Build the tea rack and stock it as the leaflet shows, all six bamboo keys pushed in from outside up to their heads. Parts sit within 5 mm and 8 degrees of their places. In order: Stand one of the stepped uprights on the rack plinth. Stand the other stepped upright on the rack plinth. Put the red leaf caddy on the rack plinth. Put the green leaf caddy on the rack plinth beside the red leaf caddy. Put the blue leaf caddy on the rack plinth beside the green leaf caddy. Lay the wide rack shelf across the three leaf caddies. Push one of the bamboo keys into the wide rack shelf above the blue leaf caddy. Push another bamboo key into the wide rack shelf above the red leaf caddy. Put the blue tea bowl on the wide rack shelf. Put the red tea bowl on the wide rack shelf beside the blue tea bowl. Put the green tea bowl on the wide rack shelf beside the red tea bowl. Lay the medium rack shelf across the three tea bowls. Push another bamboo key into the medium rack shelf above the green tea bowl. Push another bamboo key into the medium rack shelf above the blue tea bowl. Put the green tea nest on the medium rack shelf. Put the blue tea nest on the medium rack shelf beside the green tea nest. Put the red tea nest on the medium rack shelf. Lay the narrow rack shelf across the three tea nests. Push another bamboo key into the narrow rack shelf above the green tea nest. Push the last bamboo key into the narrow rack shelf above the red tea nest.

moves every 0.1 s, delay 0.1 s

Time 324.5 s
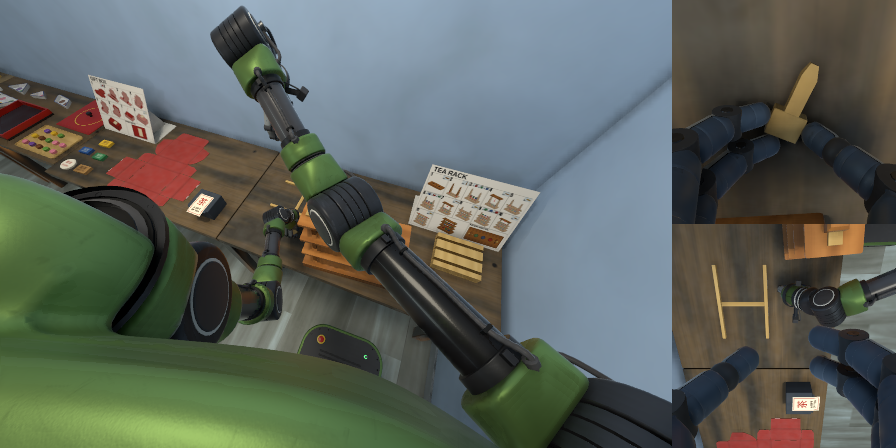C560 R465599382500600500473500404034t500474645i512525647m488525647e505580300 L451736377499600499545502589017t500521645i512482647m488491647e452654279

Lt500499500i500502500m500501500
Lt500495499i500505499m500502499
Lt500492498i500507498m500504498
Lm500504498
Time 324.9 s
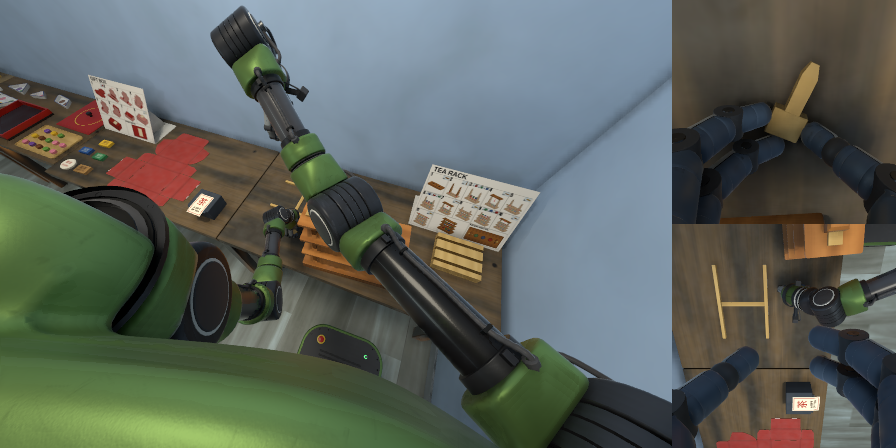C560 R465599382500600500473500404034t500474645i512525647m488525647e505580300 L451736377499600499545502589014t500520645i512483647m488494646e452654279

L500495499i500507498m500504498
L501487499i500508498m500502499
L500479499t500494498
L501475499t500495499m500501500
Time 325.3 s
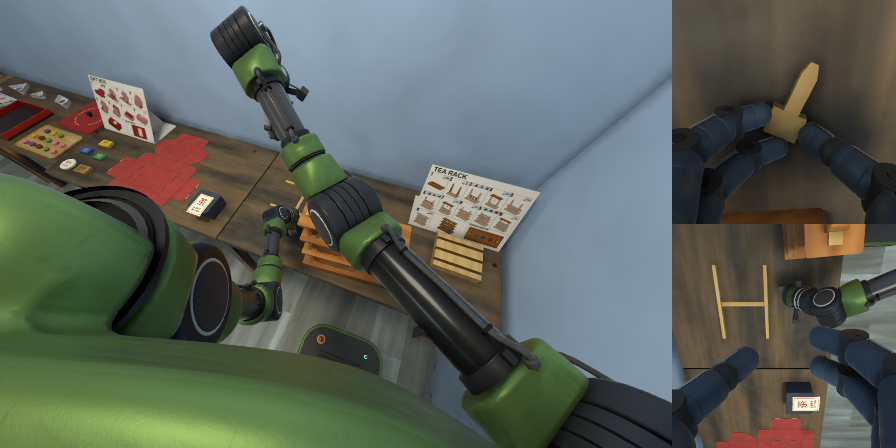C560 R465599382500600500473500404034t500474645i512525647m488525647e505580300 L451733377499600498545502589011t500518645i512483647m488496645e452654279

L500479499t500496499i500507498m500499500
hold
hold
hold
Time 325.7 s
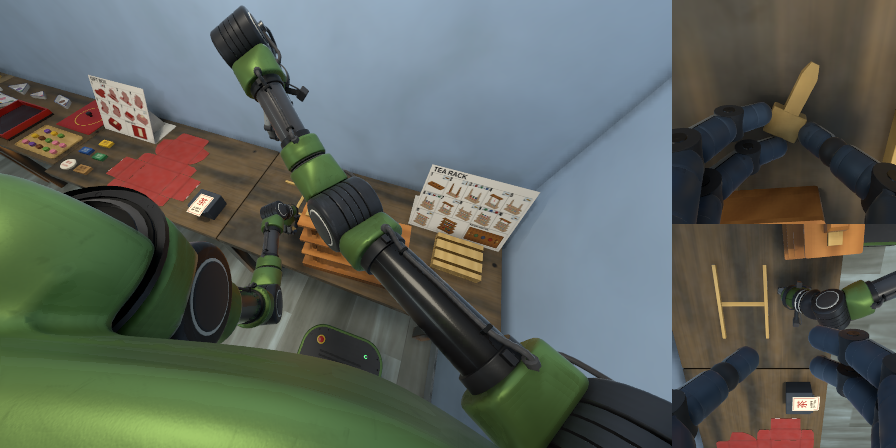C560 R465599382500600500473500404034t500474645i512525647m488525647e505580300 L451728377499600499545502589012t500518645i512483647m488495645e452654277

hold
L512485503499509498500
L524470508499518496500
L535454513501528495500
L541448513502534494500
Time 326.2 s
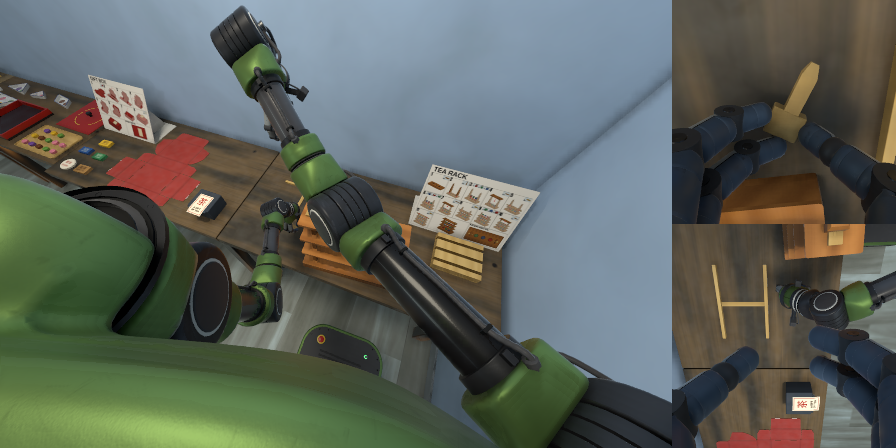C560 R465599382500600500473500404034t500474645i512525647m488525647e505580300 L454723378501600498553501585012t500518645i512483647m488495645e452654279

L544445513505538495500t500495498i500508497m500501500
L545446511508541496500t500494498
L544450509511541497500i500509497m500502500
L543454506513541498500
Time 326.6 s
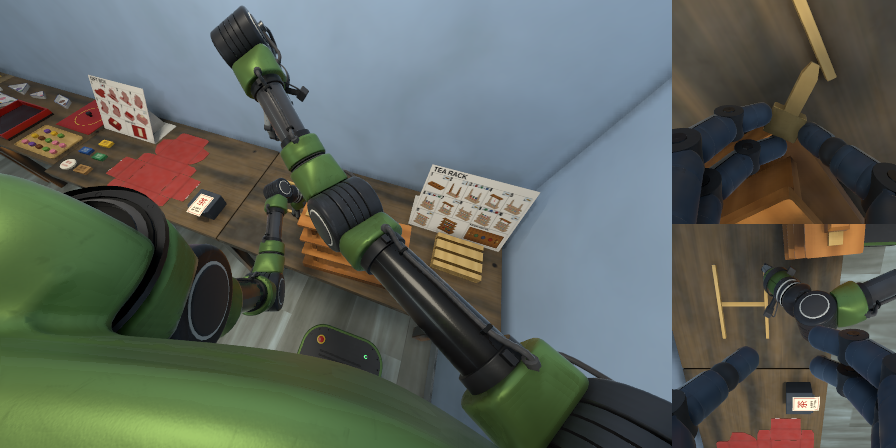C560 R465599382500600500473500404034t500474645i512525647m488525647e505580300 L469705383506600502584494554011t500518645i512483647m488495645e453652286

L541459504515541500500
L541463502517540501500
L540466500519539502500
L539469499520538503500
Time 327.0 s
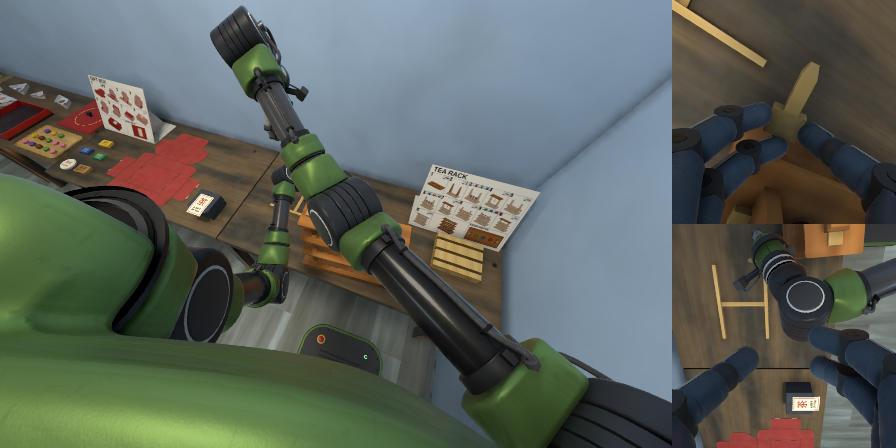C560 R465599382500600500473500404034t500474645i512525647m488525647e505580300 L484690386510598515599489506011t500518645i512483647m488496646e456651291

L538471498521537504500
L538473497522537504500
L538474495523536504500
L538475494523536504500
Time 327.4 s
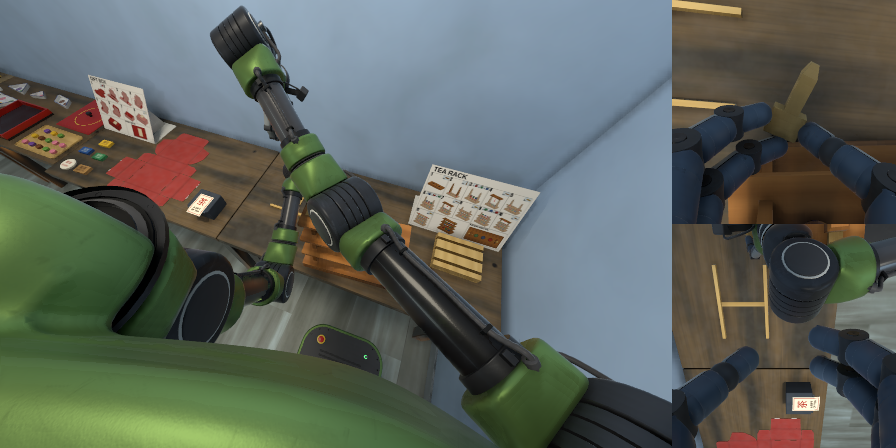C560 R465599382500600500473500404034t500474645i512525647m488525647e505580300 L497680386517592534591499459011t500518645i512483647m488496646e459650291

L538477493524535504500
L537477493524535504500
L537478491525535505500
L537478490525535505500
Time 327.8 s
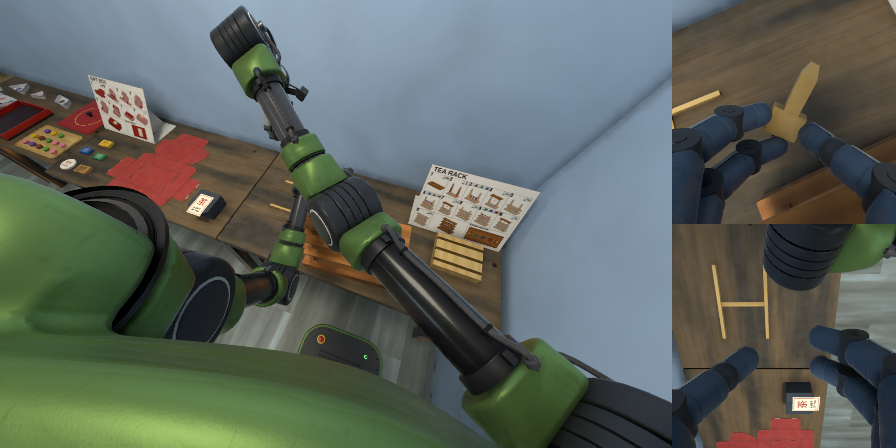C560 R465599382500600500473500404034t500474645i512525647m488525647e505580300 L511672385530581550565520427011t500518645i512483647m488496646e462651291

L537478488525535505500
L536479487525534505500
L535479486526534506500
L535480485526534506500
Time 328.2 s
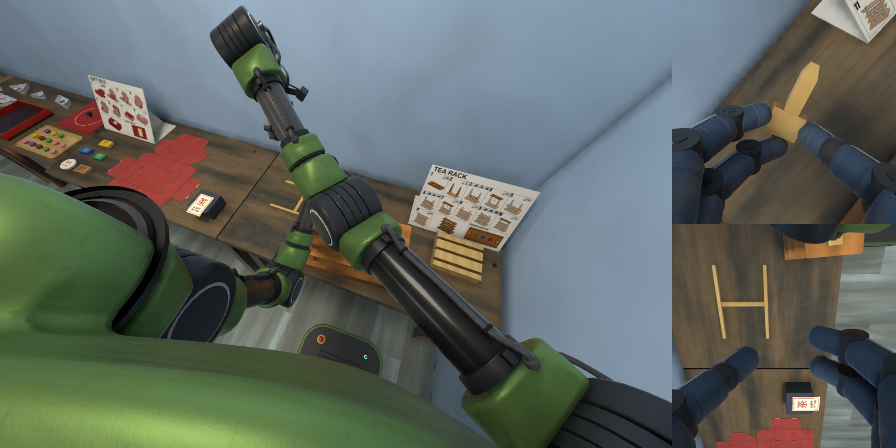C560 R465599382500600500473500404034t500474645i512525647m488525647e505580300 L524664382548567556529548417011t500518645i512483647m488496646e465651290

L534481482526534507500
L533482481526534507500
L532483479526534508500
L531484478525534509500i500510496m500500499
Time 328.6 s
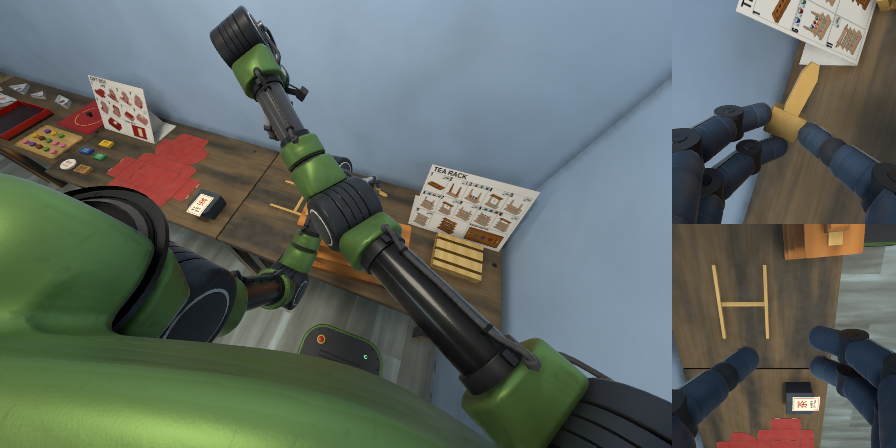C560 R465599382500600500473500404034t500474645i512525647m488525647e505580300 L536657377566555552492573432011t500518645i512483647m488496646e467650289

L530484476525534510500
L529485474524534510500
L529486473524534511500
L528487472523535512500
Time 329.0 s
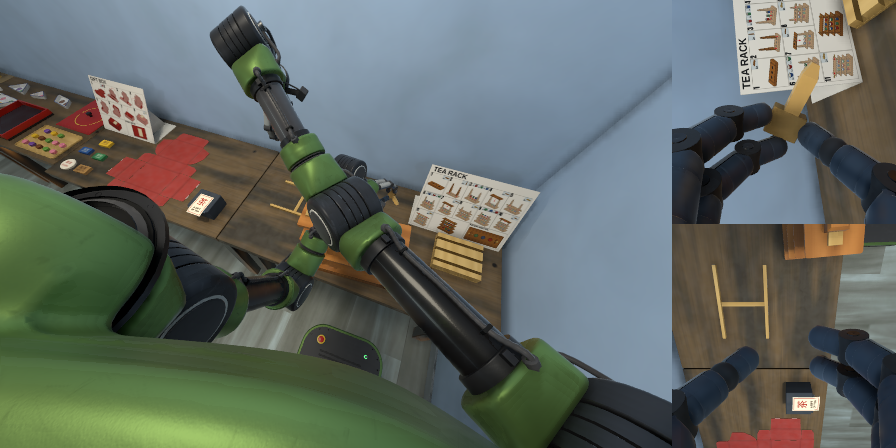C560 R465599382500600500473500404034t500474645i512525647m488525647e505580300 L547652369579550537461586467011t500518645i512484647m488496645e471650289

L526487472523535513500
L525488471522535513500
L523490470521534514500m500500501
L522491469521534515500
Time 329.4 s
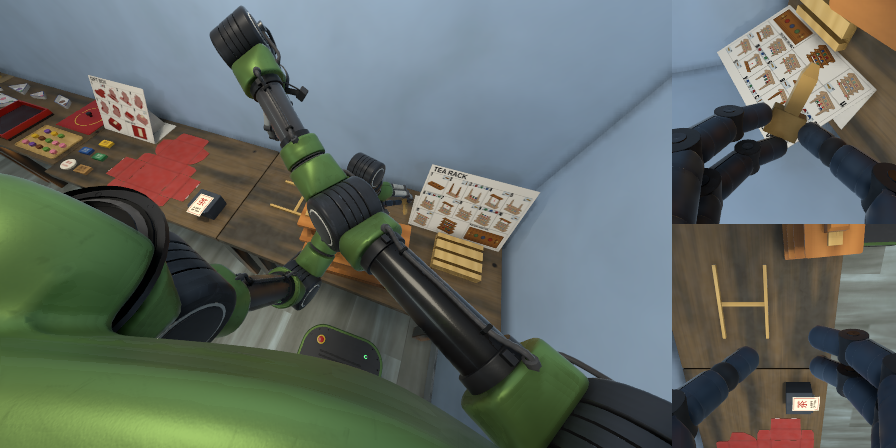C560 R465599382500600500473500404034t500474645i512525647m488525647e505580300 L556647359582554517443582512011t500518645i512484647m488496645e476648289

L521492469520534516500
L519494468519535517500
L517496469518535519500
L515499469518534520500
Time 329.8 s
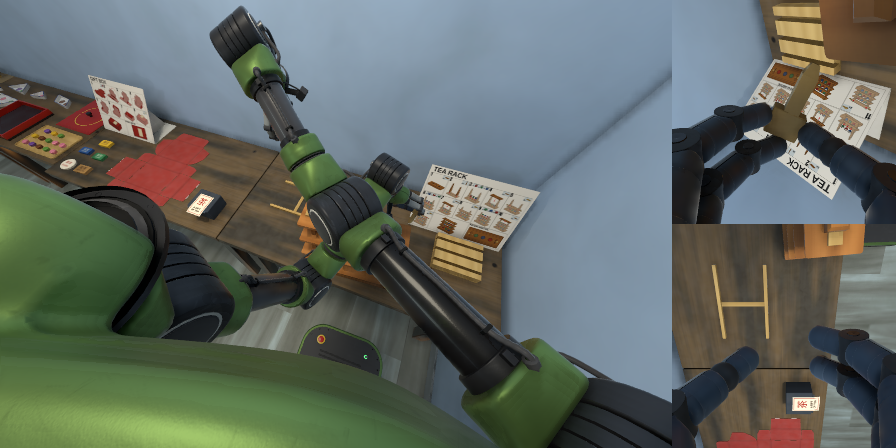C560 R465599382500600500473500404034t500474645i512525647m488525647e505580300 L564645348573568498444562555011t500518645i512484647m488495646e483646290

L512501470517533522500
L510504470516532524500
L507507472514531526500
L504510474514530528500
